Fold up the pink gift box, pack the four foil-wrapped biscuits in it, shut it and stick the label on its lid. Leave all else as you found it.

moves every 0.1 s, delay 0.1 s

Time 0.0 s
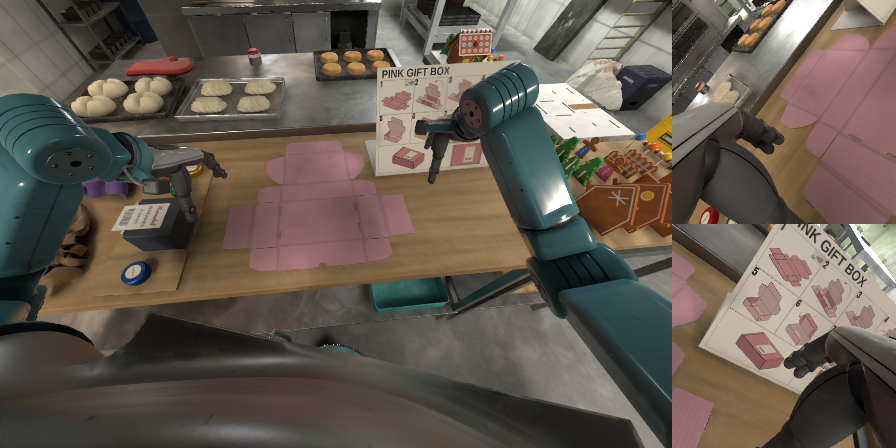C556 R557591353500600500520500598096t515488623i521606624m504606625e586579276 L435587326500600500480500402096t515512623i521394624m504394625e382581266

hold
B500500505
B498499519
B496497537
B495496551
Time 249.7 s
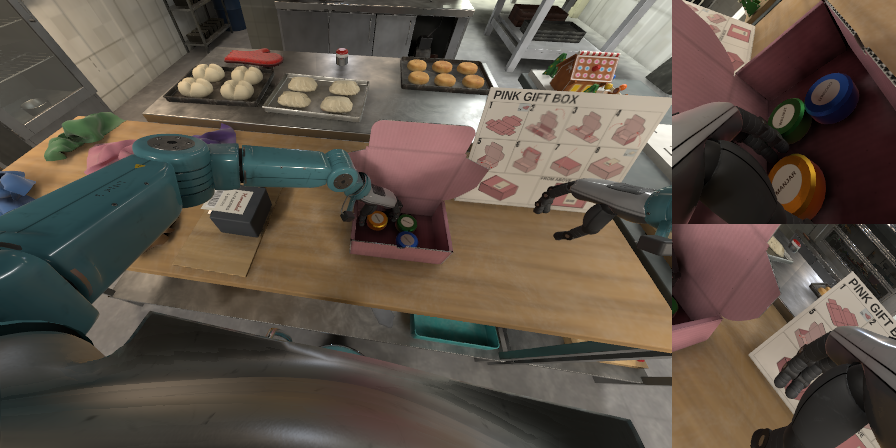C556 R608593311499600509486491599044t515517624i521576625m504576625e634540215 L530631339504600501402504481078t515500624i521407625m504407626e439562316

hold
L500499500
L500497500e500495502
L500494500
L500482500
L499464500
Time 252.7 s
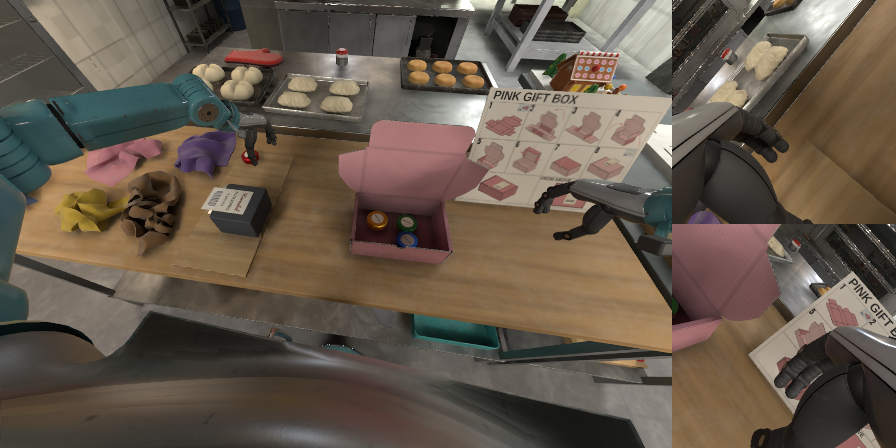C556 R608593311499600509486491599044t515517624i521576625m504576625e634540215 L448606384501600503465503406078t515500624i521407625m504407626e394545304

L473500532501481500500
L473500531501481501500
L473503531500481501500e522500514
L473509532500481501500e529503516
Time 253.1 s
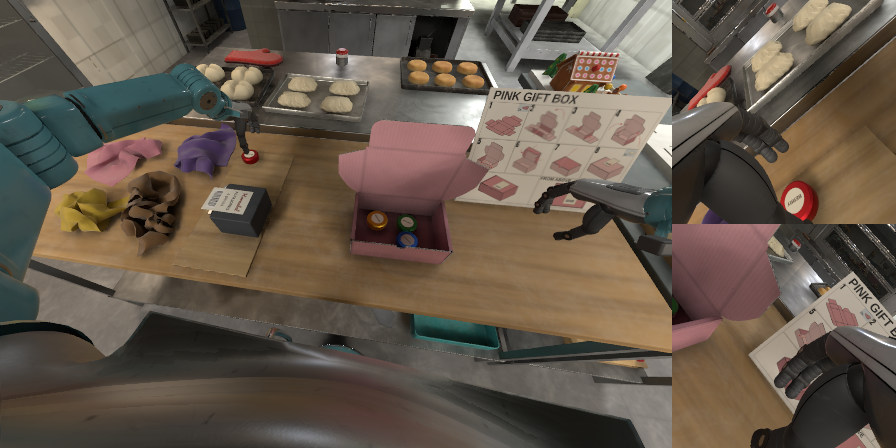C556 R608593311499600509486491599044t515517624i521576625m504576625e634540215 L436606397501600503493503400078t515500624i521407625m504407626e400546308

L478521526501484500500e530512514
L487538515501491500500e528521509
L494539506501496501500
L499522501
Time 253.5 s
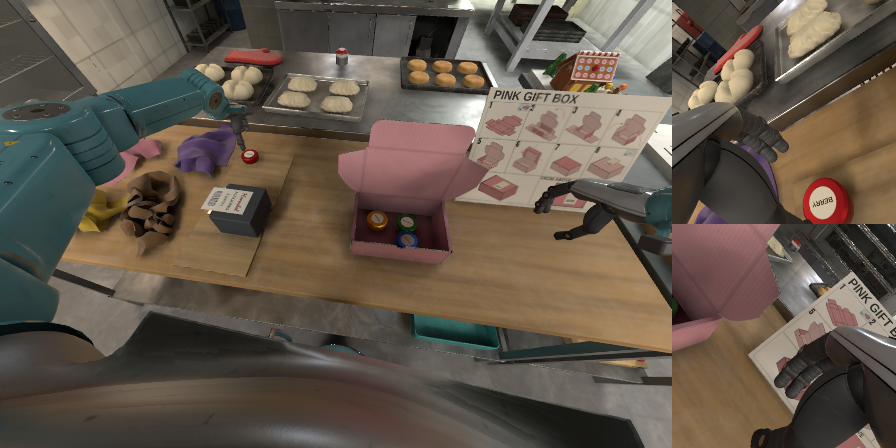C556 R608593311499600509486491599044t515517624i521576625m504576625e634540215 L427614408501600503515503401078t515500624i521407625m504407626e412550313

hold
L500500500
hold
hold
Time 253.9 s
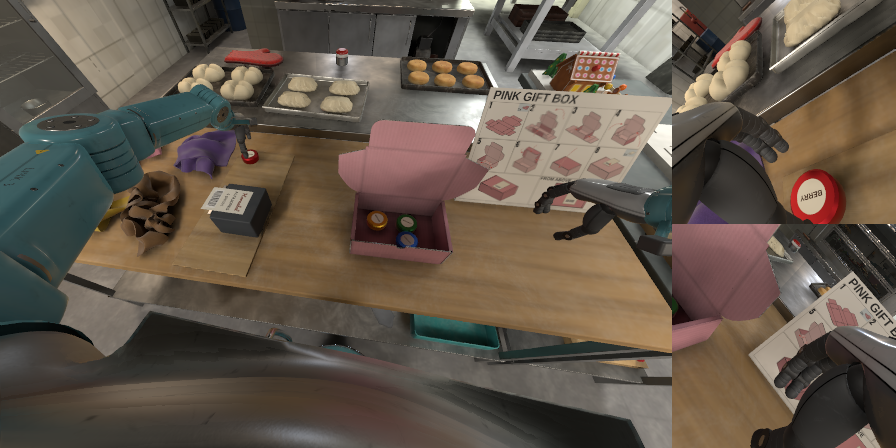C556 R608593311499600509486491599044t515517624i521576625m504576625e634540215 L427620408500600504516504401078t515500624i521407625m504407626e415553314

L499509501t500498500i500503500m500502500
L498517502t500495500i500505500m500505500
L499520501i500505500
L500517501t500495500i500505500m500505500
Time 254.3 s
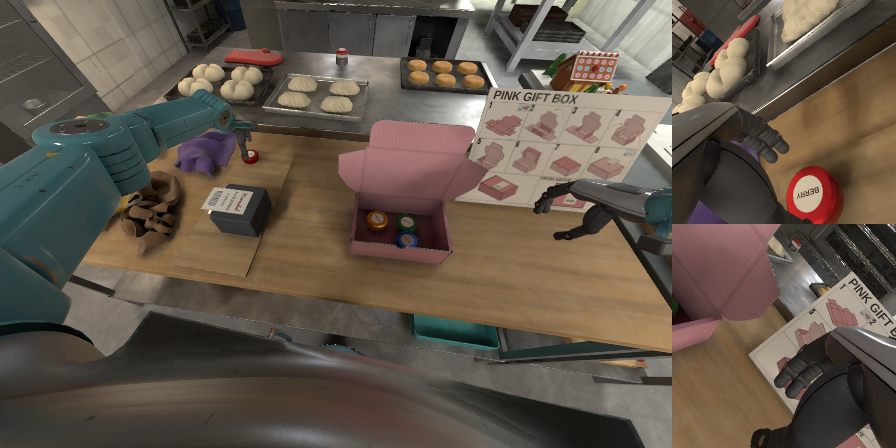C556 R608593311499600509486491599044t515517624i521576625m504576625e634540215 L426623408499600503516504401074t515498624i521410625m504409626e418555314

L500513500t500496500i500505500m500505500
L500510500t500496500i500505500m500505500
L500506500t500496500i500505500m500505500
L500503500t500496500i500505500m500505500
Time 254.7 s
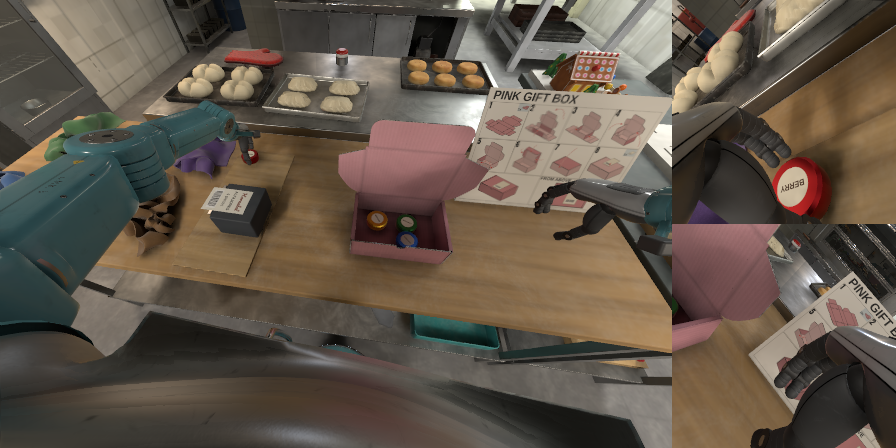C556 R608593311499600509486491599044t515517624i521576625m504576625e634540215 L426629409500600504516504401062t515493624i521416625m504415626e422559314

L500501500t500496500i500505500m500505500
Lt500496500i500505500m500506500
Lt500501500i499500500m500506500
Lt500499500i500501500m500501500
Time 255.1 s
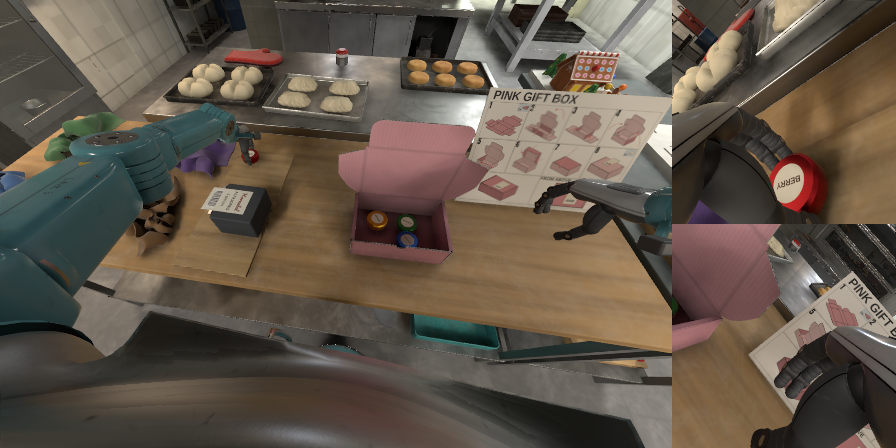C556 R608593311499600509486491599044t515517624i521576625m504576625e634540215 L426630409499600504516504401054t515490624i521421625m504421626e423560314

Lt501491500i500505500m500502499
Lt501482499i500510499m501504499
Lt501478497i499513498m501506498
hold
Lt501479497i499514498m500508498
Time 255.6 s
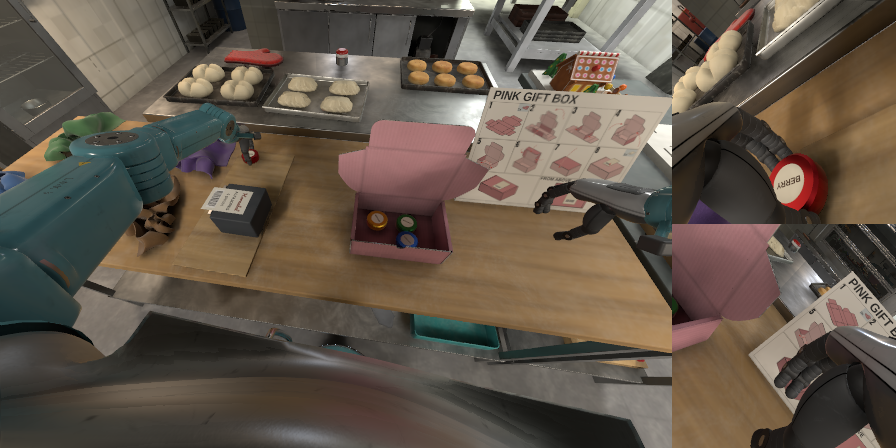C556 R608593311499600509486491599044t515517624i521576625m504576625e634540215 L426630409499600504516504401052t515488625i521422626m504422626e423560314

L500497501
L500492501
L500478500
L500460500
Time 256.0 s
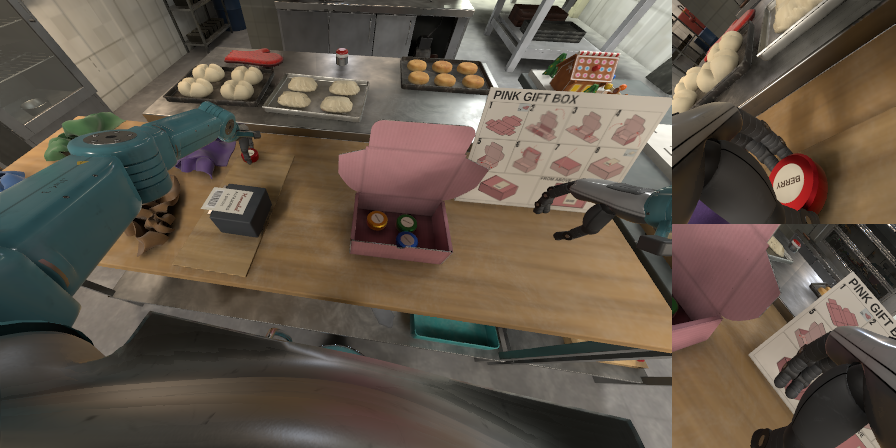C556 R608593311499600509486491599044t515517624i521576625m504576625e634540215 L426629409499600504516504401051t515488625i521422625m504422625e422559314

L503450495500503500500
L512452487500508500500e466470491
L519465478499513500500
L524482471499517499500
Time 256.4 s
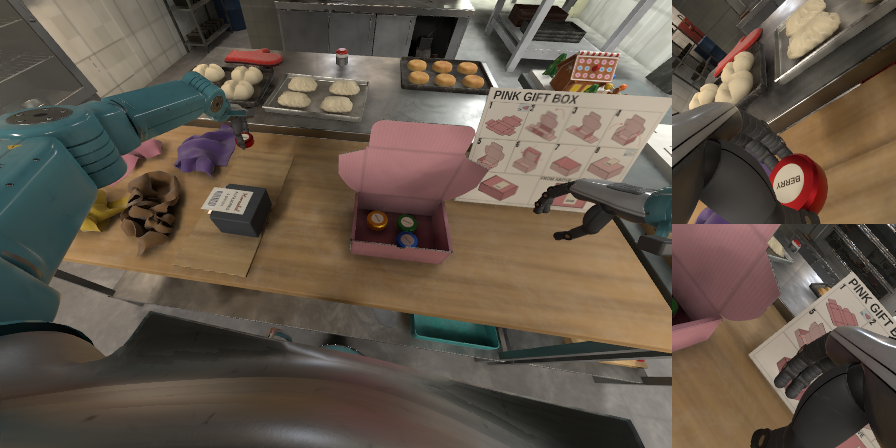C556 R608593311499600509486491599044t515517624i521576625m504576625e634540215 L428610406499600504511504401051t515488625i521422625m504422625e409548312

L528494468499519499500
L529498468499520500500
L529500468499520500500
L529501468499520499500
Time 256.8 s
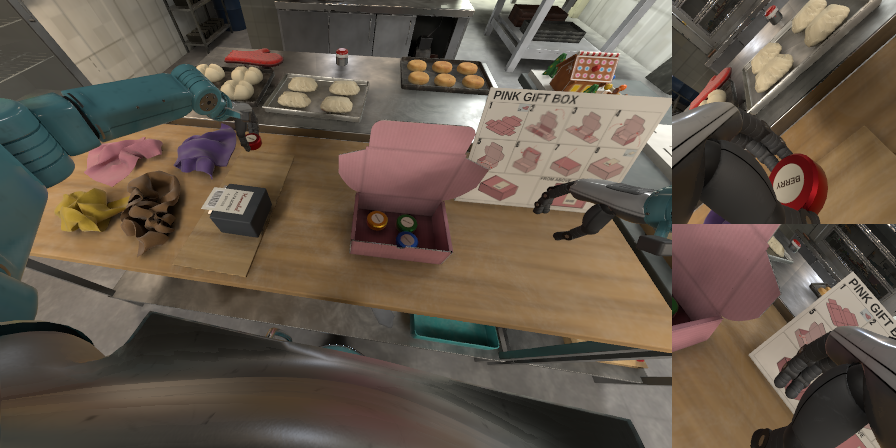C556 R608594311499600509486491599044t515517624i521576625m504576625e634540215 L439605394500600504485504401051t515488625i521422625m504422625e398545306

L529501468499520499500
L529501468500520499500e492497495
L530501468500520500500
L529500468499520500500
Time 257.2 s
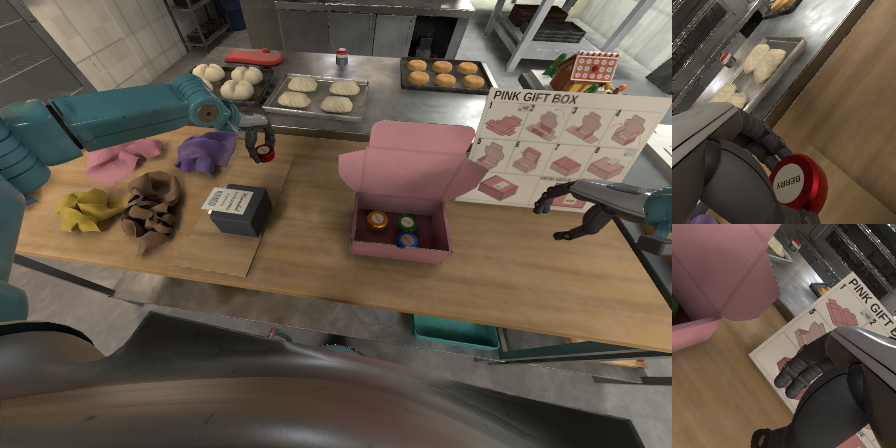C556 R608593311499600509486491599044t515517624i521576625m504576625e634540215 L451605380501600504457504410051t515488625i521422625m504422625e393544303

L529500467499520500500
L528501468499520499500
L529501468499519499500
L529500468500519500500
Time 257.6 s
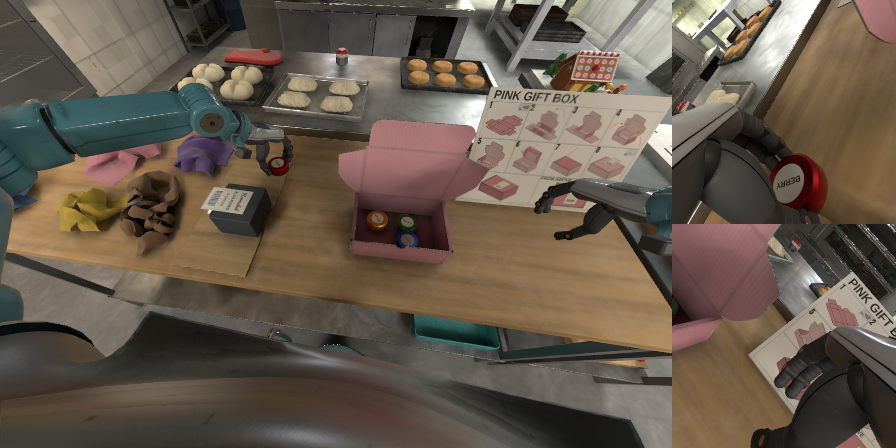C556 R608593311499600509486491599044t515517624i521576625m504576625e634540215 L463605366502600503433504426051t515488625i521422625m504422625e391544301

L529499468500520500500
L529500468499520500500
L530500468499519500500e507499506
L532500468500519500500e511499509
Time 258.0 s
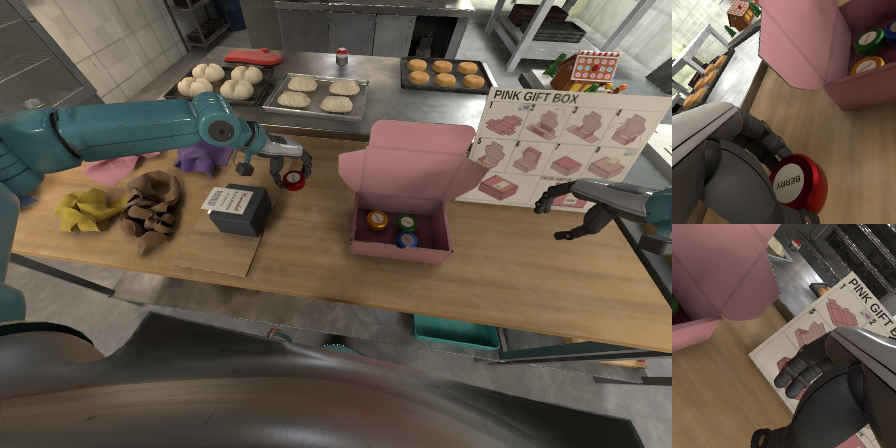C556 R608593311499600509486491599044t515517624i521576625m504576625e634540215 L475605352503600502415503448051t515488625i521422625m504422625e393545302

L537501469500518499500e516501512
L542502470499515499500
L547503474499510500500
L551504478500506500500
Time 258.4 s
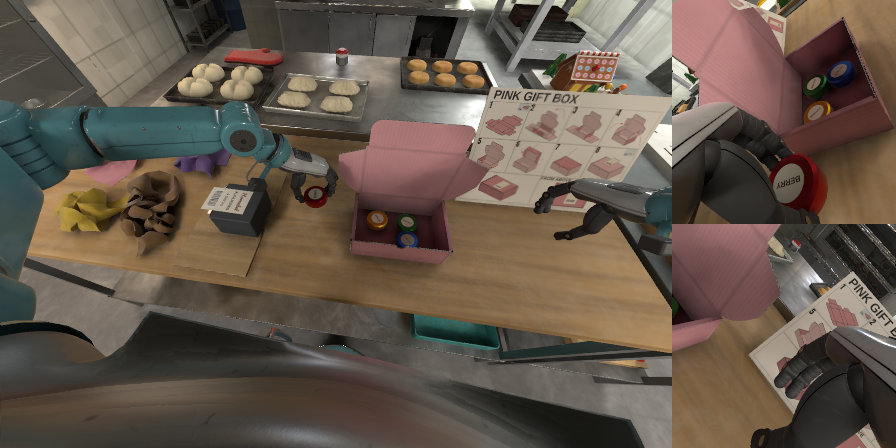C556 R608593311499600509486491599044t515517624i521576625m504576625e634540215 L491606339504600501404504471051t515488625i521422625m504422625e400545307

L552505481500504500500
L552505482500503500500e543505517
L552505482500502500500e545505514
L552504482500502499500e547507511
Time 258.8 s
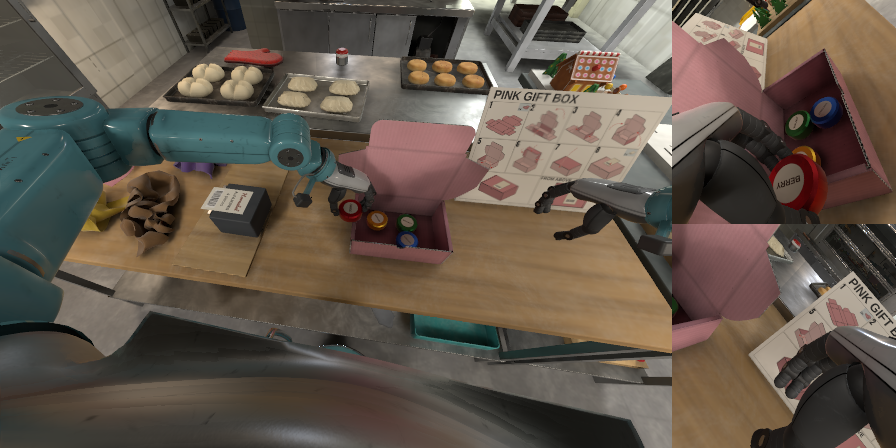C556 R608593311499600509486491599044t515517624i521576625m504576625e634540215 L512608330503600500402503478051t515488625i521422625m504422625e417548315

L541503485500502499500
L520501493
hold
hold
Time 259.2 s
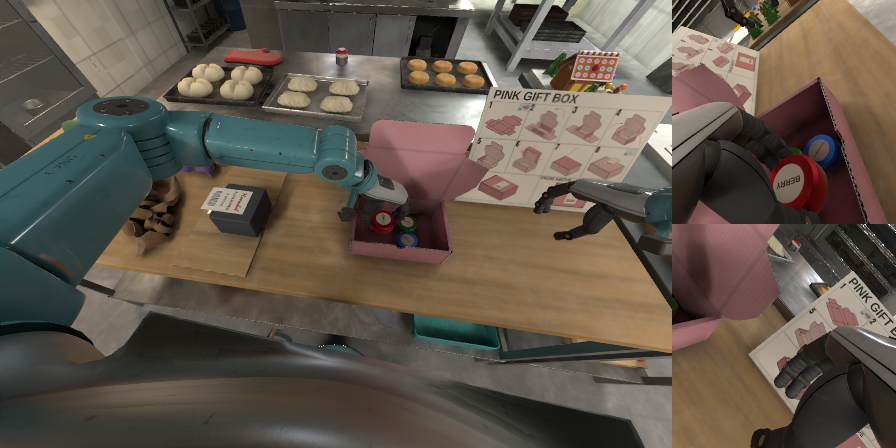C556 R608593311499600509486491599044t515517624i521576625m504576625e634540215 L528609324503600500402503480051t515488625i521422625m504422625e431550318

hold
L499518500
L498536500500499500500
L498544500
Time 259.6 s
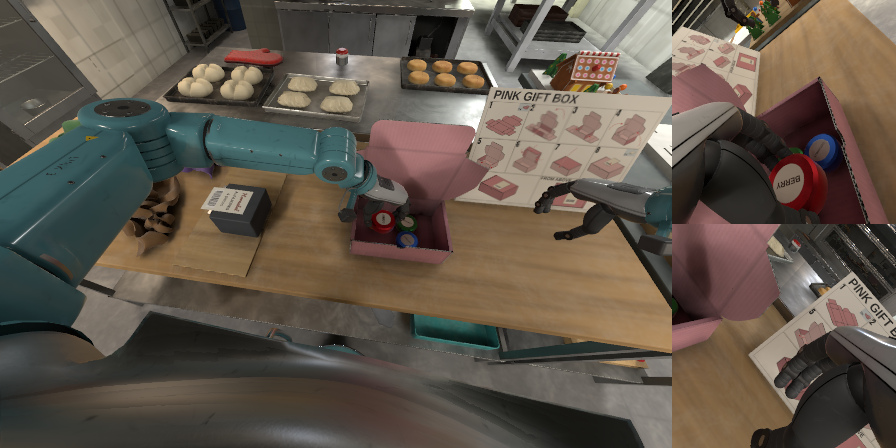C556 R608593311499600509486491599044t515517624i521576625m504576625e634540215 L528612324504600500402504480051t515488625i521422625m504422625e431552318

L499540500
L500530500
L500519500
L499511500e502503499
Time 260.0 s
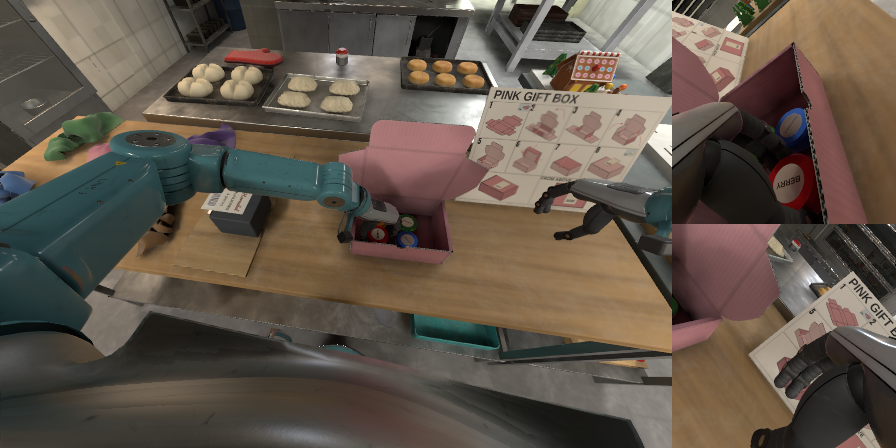C556 R608593311499600509486491599044t515517624i521576625m504576625e634540215 L528628324504600500402504480051t515488625i521422625m504422625e433562316

L500506500
hold
hold
hold
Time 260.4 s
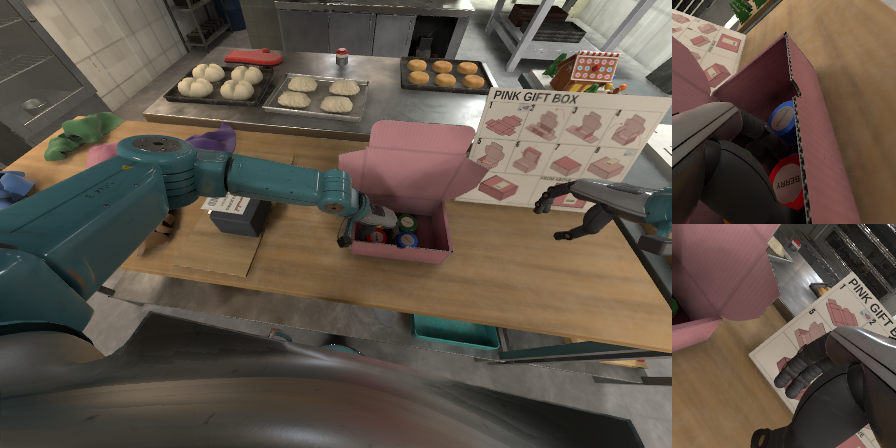C556 R608593311499600509486491599044t515517624i521576625m504576625e634540215 L528631324504600500402504480052t515488625i521422625m504422625e433563315

Lt501489499i500507499m500504499
Lt501500500i500501500m500501500
Lt500501500i500499500m500499500
Lt500501500i500498500m500498500
Lt500501500i500498500m500497500
Lt500502500i500497500m500497500
Lt500507500i500492500m500491500
Lt500505500
Lt500502500
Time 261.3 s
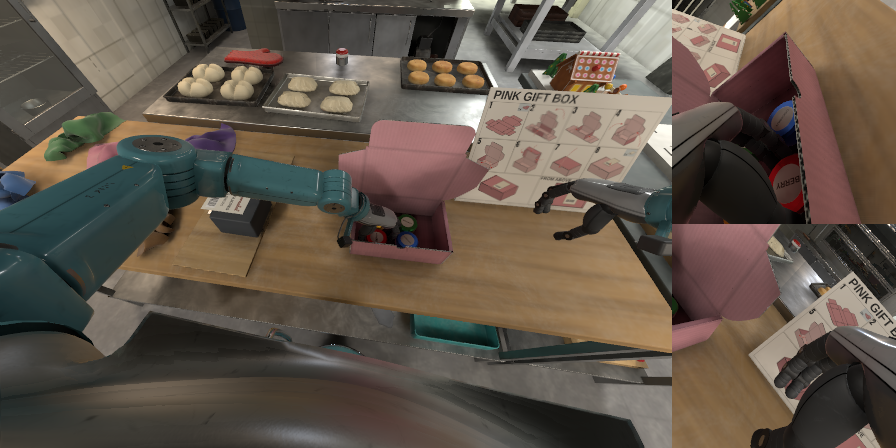C556 R608593311499600509486491599044t515517624i521576625m504576625e634540215 L528631324504600500402504480062t515493625i521416626m504417626e433563315

hold
hold
L500499500
L500497500
L500494500
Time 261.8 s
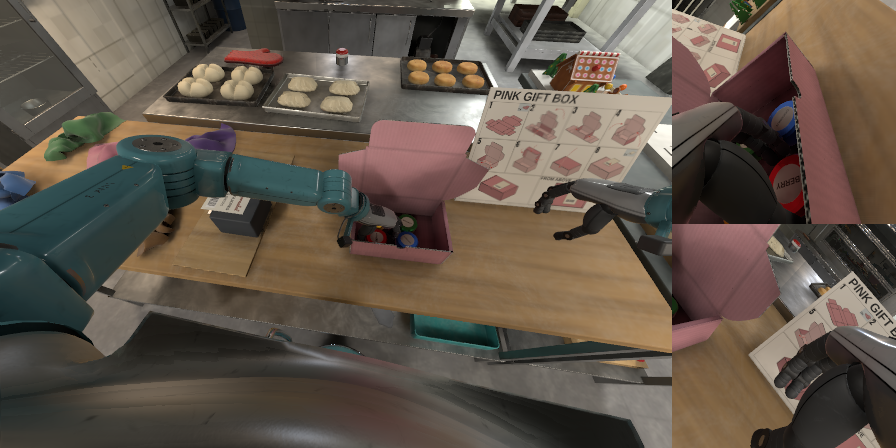C556 R608593311499600509486491599044t515517624i521576625m504576625e634540215 L528631324504600500402504480069t515495625i521412626m504411625e433563315

L500482500
L500462500
L495449501500498499500
L487448501499495498500e479472503
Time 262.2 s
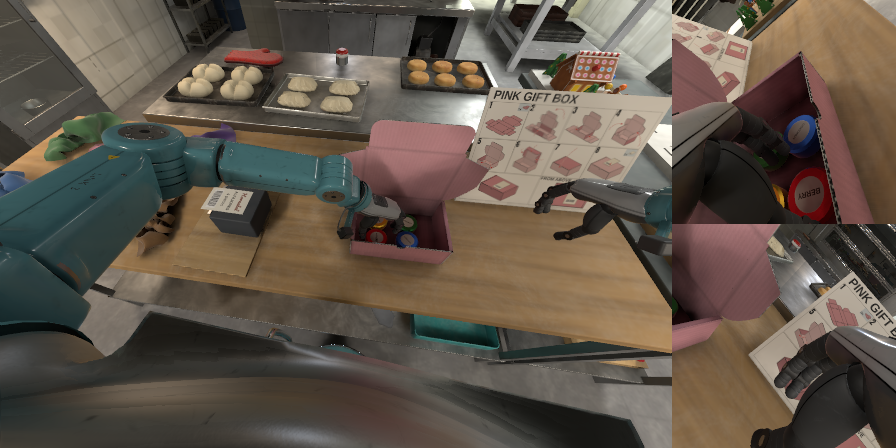C556 R608593311499600509486491599044t515517624i521576625m504576625e634540215 L528620324504600501402504479069t515495625i521412626m504411625e432558316

L476456502499491495500
L465467504498487493500
L458479504498484492500
L456485504498483491500
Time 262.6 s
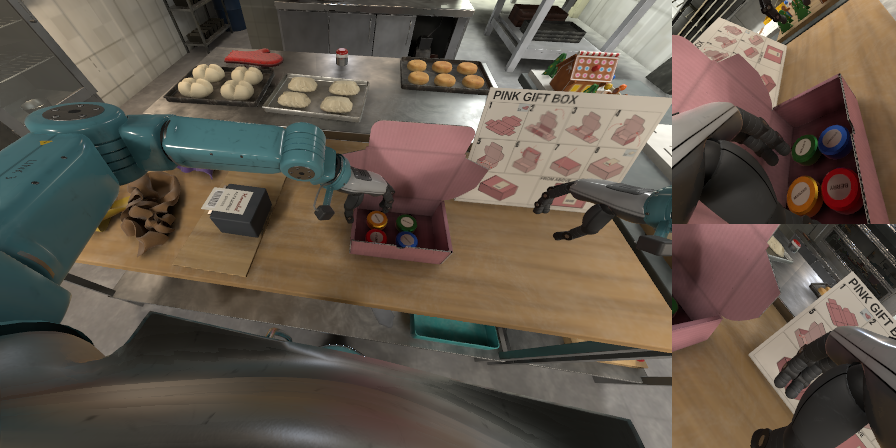C556 R608594311499600509486491599044t515517624i521576625m504576625e634540215 L516603326512599500407511464069t515495625i521412626m504411625e418550315

L456487505497483491500
L456487506497483491500
L456489508498482491500
L457492511498482492500
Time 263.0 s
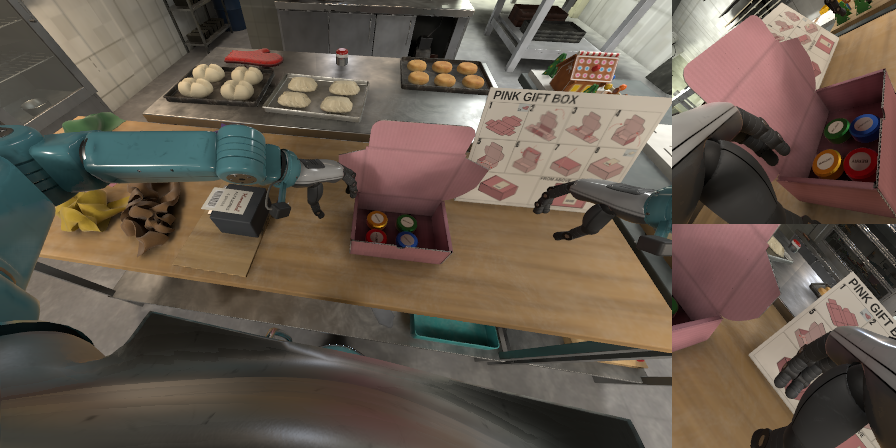C556 R608594311499600509486491599044t515517624i521576625m504576625e634540215 L498597328525597502422521442069t515495625i521412626m504411625e397551305

L459495516498483492500e467493469
L460497521498483491500
L460498526498483491500
L460500528497483491500
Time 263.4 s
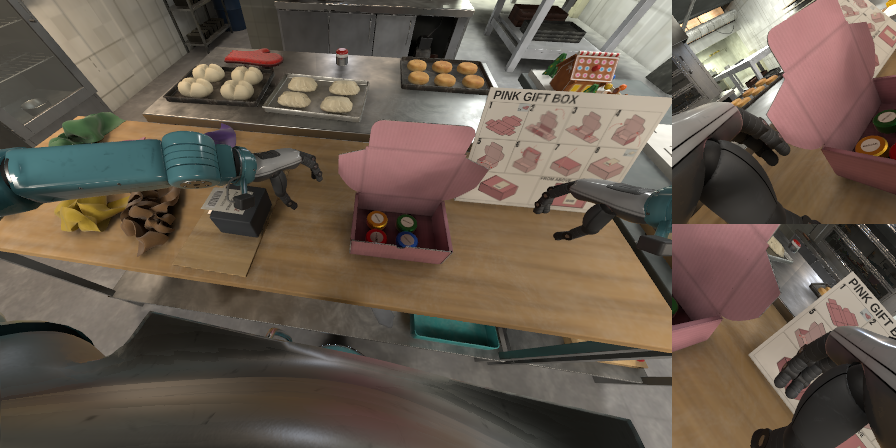C556 R608593311499600509486491599044t515517624i521576625m504576625e634540215 L481595336537593507442528423069t515495625i521412626m504411625e382549291

L460501529498483491500
L460501529498482491500
L469500522498486493500
L485500511
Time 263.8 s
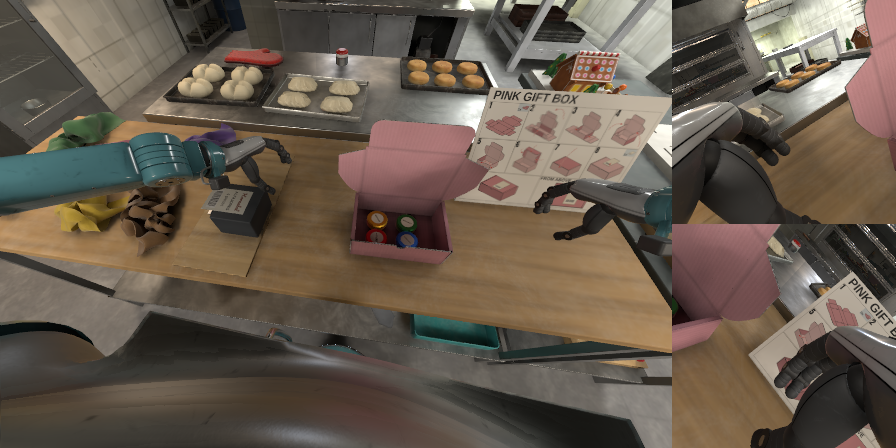C556 R608593311499600509486491599044t515517624i521576625m504576625e634540215 L465594348546588514467531411069t515495625i521412626m504411625e375548281

hold
hold
hold
B499500499
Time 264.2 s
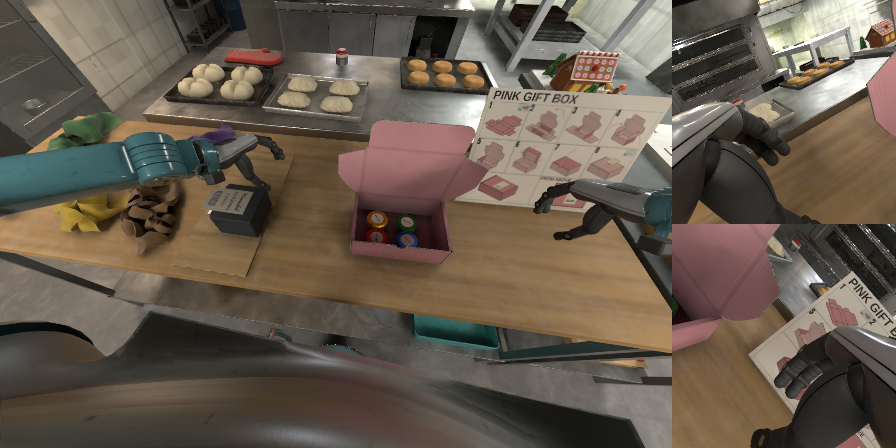C556 R608593311499600509486491599044t515517624i521576625m504576625e634540215 L463595350547587515470531410069t515495625i521412626m504411625e374547280

B496503489
B489508472
B483513456
B479517448
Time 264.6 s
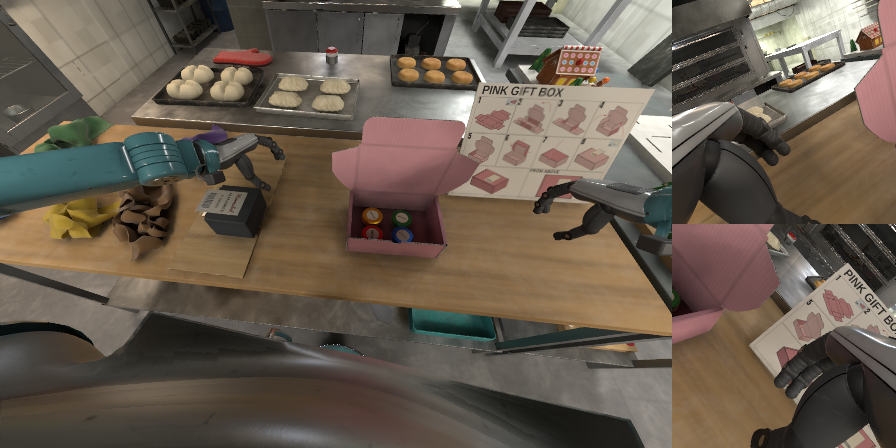C556 R607594311499600508486492599044t515517624i521576625m504576625e634540218 L463595350547587514470531410069t515495625i521412626m504411625e374547278

B479517447
B483514456
B489508472
hold
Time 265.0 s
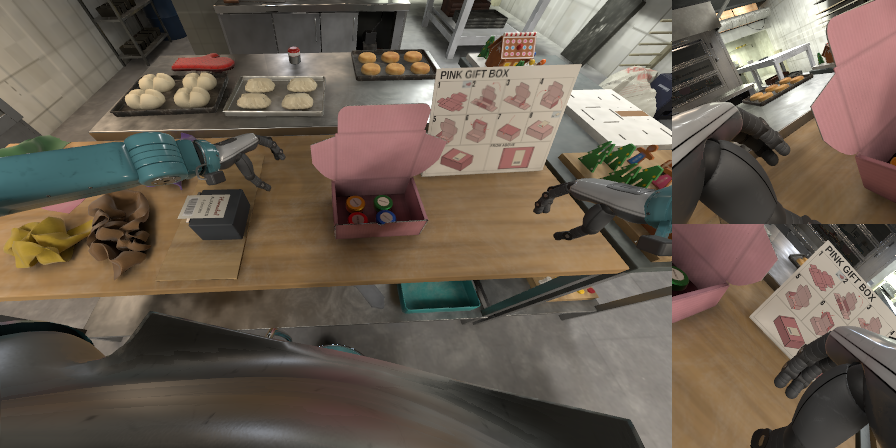C556 R608593311499600509486491599044t515517624i521576625m504576625e635540217 L463594350547587515470531410069t515495625i521412626m504411625e375548280

hold
hold
hold
hold
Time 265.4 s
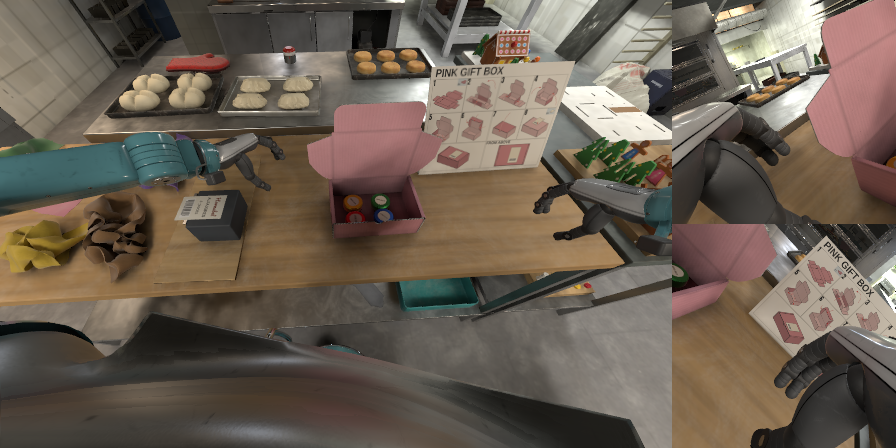C556 R608594311499600509486491599044t515517624i521576625m504576625e634540214 L463595350547587515470531410069t515495625i521412626m504411625e374547280

hold
hold
R496500512501505505500 L500501503499493497500t500497500i500503500m501504500
R492500524503510511500 L501501505498486493500t500491500i500509500m501510500
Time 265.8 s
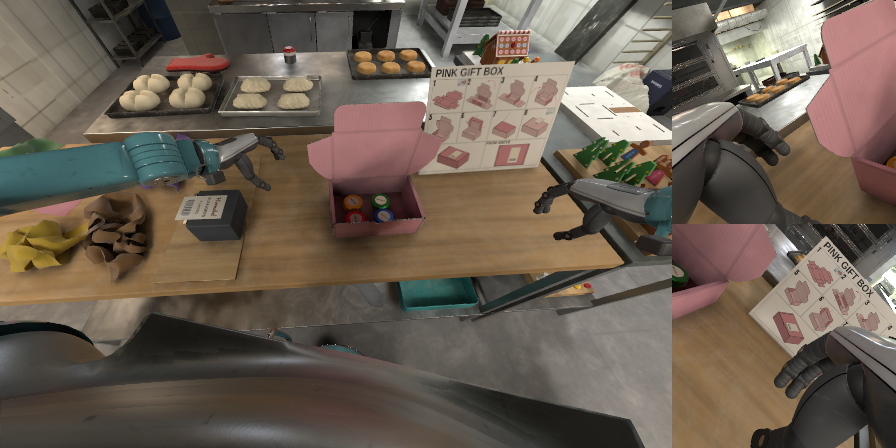C556 R607593312498600509487491599044t515517624i521576625m504576625e634540215 L463595350547587515471531409069t515495625i521412626m504411625e374547280

R490501530503512513500 L502501506498484491500t500489500i500511500m500512500
R491501530503513513500 L502500506498484491500t500497500i500502500m500501500
R490501529504513513500 L501500506498483492500t501487498i500508499m500504499
R490501529504513513500 L501501506498483492500t500498500i500503500m500503500
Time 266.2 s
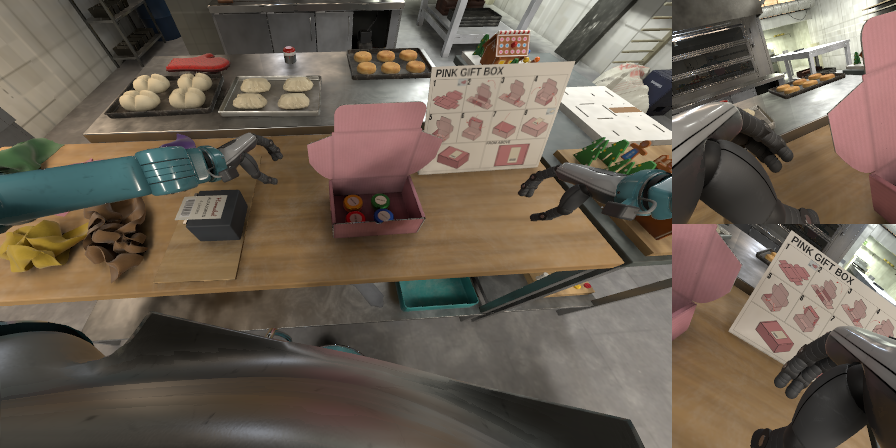C556 R603594324482597515507486599044t515517624i521576625m504576625e634543223 L464595353553582524497530405052t515486625i521420626m504420626e376551280

R490502529504512513500 L502501505499483491500i500502500m500501500
R490501529504512513500 L502501506499483491500t500490499i500508499m500505499
R490501529504513513500 L502500506498484492500t500501500i499500500m500501500
R490501529504513513500 L502500506498484492500t500502500i500498500
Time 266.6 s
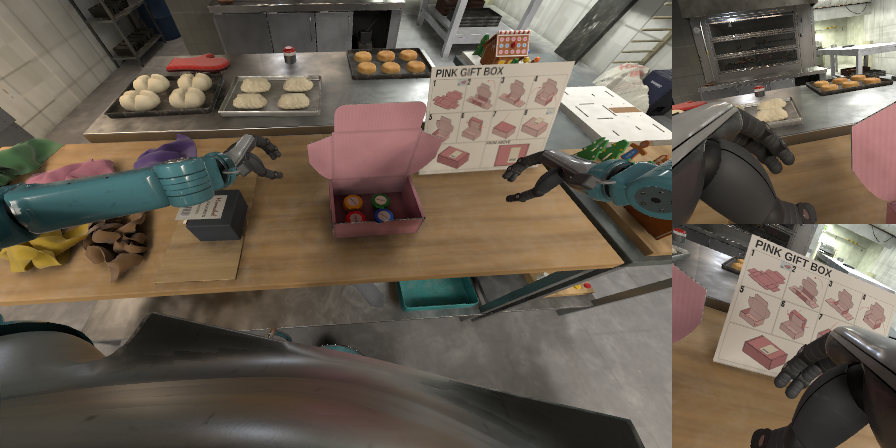C556 R598594337467591525527484595044t515517624i521576625m504576625e632548232 L464595356555575536524526407037t515478624i521428625m504425625e378557283

R490502529504512513500 L502501506498483492500
R490502528503512513500 L502502506498483492500e514514511
R490502528503513512500 L503501506498483492500e515514512
R490502529504513512500 L503501506499483492500e517515512
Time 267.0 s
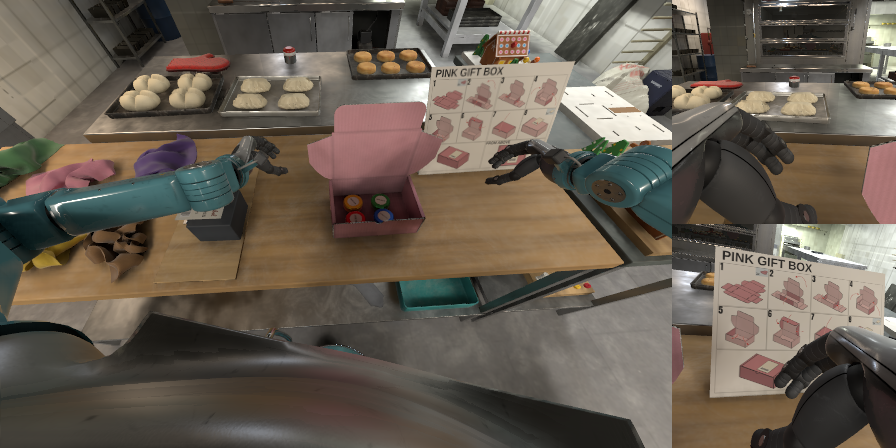C556 R594594350456582536547487587044t515517624i521576625m504576625e629554241 L465595359554570547549519415044t515483624i521424625m504424625e383564287

R489502529504513513500 L504501506498484492500e518517512
R489501529504513513500e485516521 L504501507498484491500e520517512
R488501529504513513500e483516522 L505501508498483491500e523516512
R486501529504512512500 L507500510498484492500
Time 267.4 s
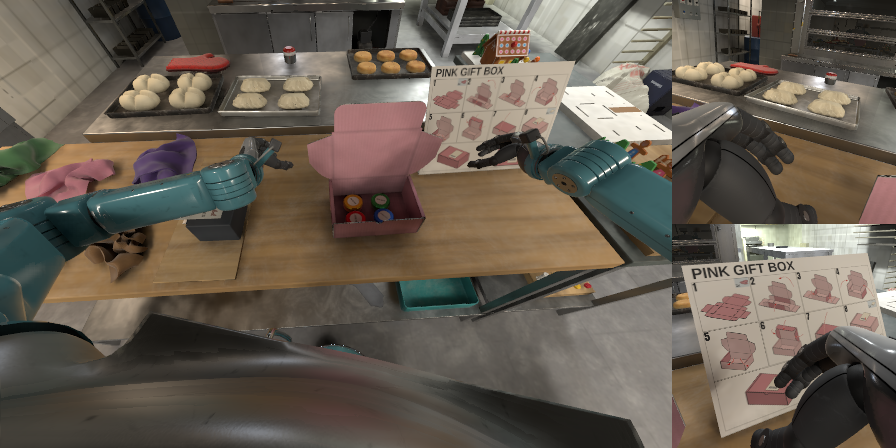C556 R589594363449571549564493576044t515517624i521576625m504576625e623561250 L467595362550565557570509429044t515483624i521424625m504424625e391570291

R479503531503510510500 L513500516499486493500
R472502531502507507500 L518500520499489495500
R476501520501504504500 L516500514499494497500
R486499507 L511500505
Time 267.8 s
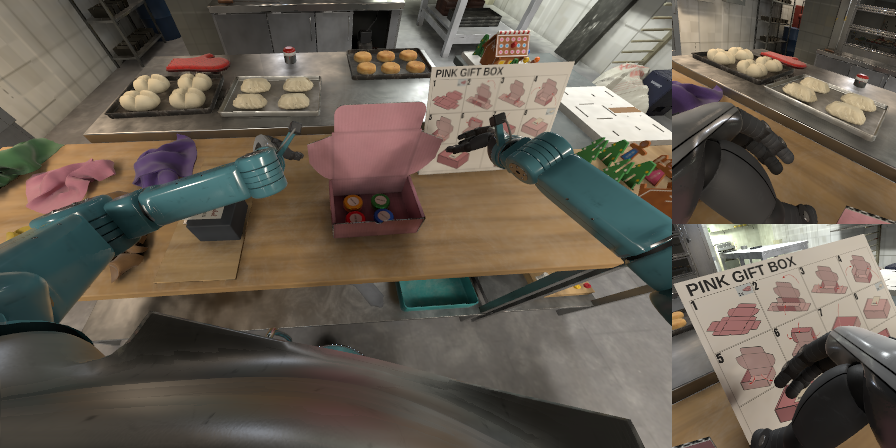C556 R579595376447562558574500568044t515517624i521576625m504576625e613568261 L472595369545562565582500443044t515483624i521424625m504424625e404576297

hold
L502500500
hold
hold
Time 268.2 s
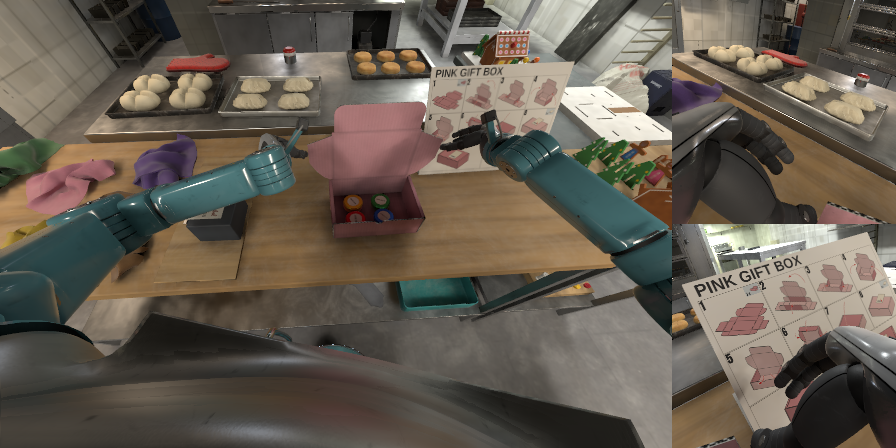C556 R577595377447561559574500567044t515517624i521576625m504576625e611569264 L474595370545562565583500444044t515483624i521424625m504424625e407578299

hold
R497500500 L500499503
R494500500 L500500506
R493500499 L503500504
R494500497 L506500500
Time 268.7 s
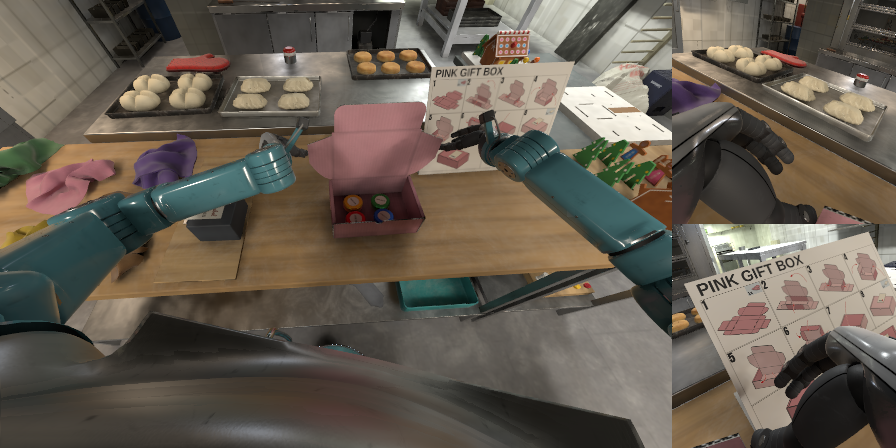C556 R576595377447561559574500567044t515517624i521576625m504576625e610570264 L474595371545562565583500443044t515483624i521424625m504424625e408577299

R495500494 L506500495
R496500491 L505500491
R496501487500500500500e507500493 L506501487
R495501485t501495501 L507501485t501506501e502502500
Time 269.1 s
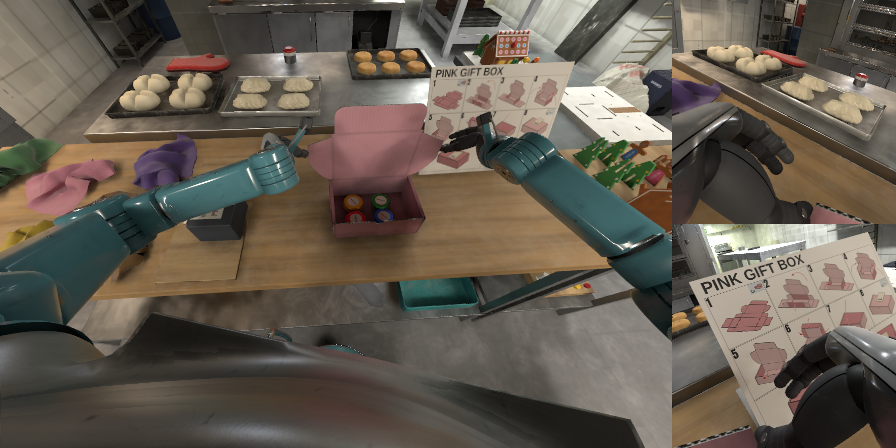C556 R575595374447562559574500567041t514521624i521576625m504576625e611571263 L476595369544562565583500444040t514479624i521424625m504424625e409578299

R494501485 L509501484500500500500t502507501e504502501
R492500486500498500500t502492501 L510500484500501500500t502510501
R489500488500493501500t502490501 L513500486500507500500t503511501
R486500490500486501500t503489501 L515500490500514500500t503512501
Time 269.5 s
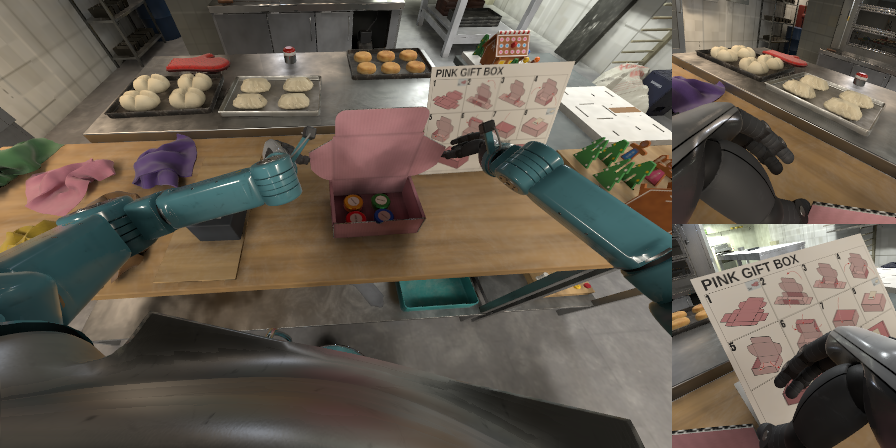C556 R574595368448562559574500567038t514523624i521576625m504576625e614570259 L478595363545562565582500443038t513477624i521424625m504424625e409579299

R483501493500482500500t503490501 L516501493500517500500t503510501
R482501495500481500500t502492501 L518501496500518500500t503508500
R482500497500482500500 L519500499500519500500t503505500e489491500
R481499499500482500500t501496500 L519500501500519500500t502503500e491489501
